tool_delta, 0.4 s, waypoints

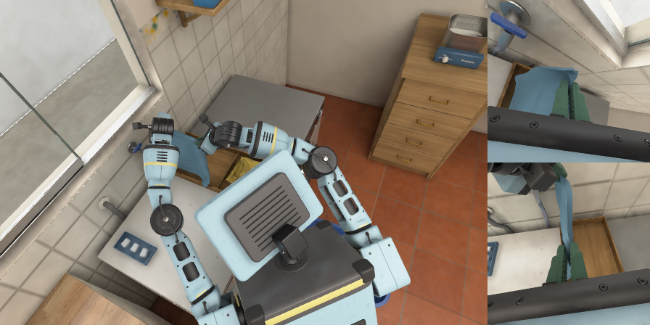R -254 862 712, -68 62 40, 42 -11 90, 7. L -423 859 799, -38 67 64, 34 -55 76, 5. Base. Camera 2023, -8 82 57, 100 10 0

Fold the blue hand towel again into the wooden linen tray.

R477511518500496500499 L480495525496500497495 B500500500
